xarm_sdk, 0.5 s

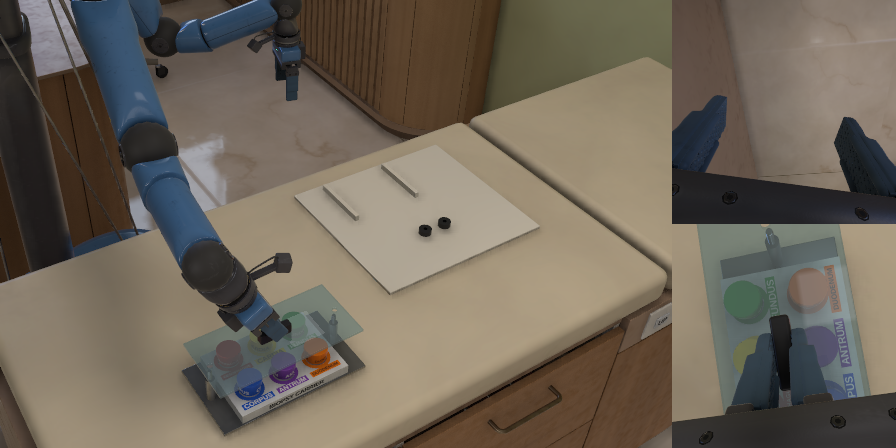R 269 -817 888, 48 14 -87, 27 -96 0, 15. L 530 67 816, 0 0 -100, 0 100 0, 94. Base. Camera 30 -1774 1925, 26 73 -63, 95 -30 4
right.set_servo_cartesian([269.4, -817.1, 887.6, -179.9, -30.1, 15.8])
right.set_gripper_position(140)
left.set_servo_cartesian([529.6, 67.2, 815.5, 180.0, 0.0, -180.0])
left.set_gripper_position(850)
base.move(0.0, 0.0, 0.0)

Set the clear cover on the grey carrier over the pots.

right.set_servo_cartesian([267.4, -818.5, 880.2, -180.0, -30.1, 15.8])
right.set_gripper_position(2)
left.set_servo_cartesian([529.3, 67.3, 815.7, 180.0, 0.0, -180.0])
base.move(0.1, 0.0, 0.0)
